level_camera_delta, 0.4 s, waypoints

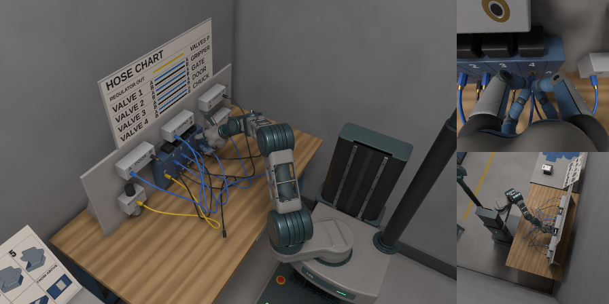R -102 995 1112, -58 71 40, 81 50 30, 7, tips 0 -11 152, 5 0 149, 0 14 154, -16 0 155. Base. Camera 1146, 1 69 73, 100 -1 0

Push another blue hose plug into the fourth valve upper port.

R496500503500500500493t500513492i482500487m500471480r531500479 B500500500
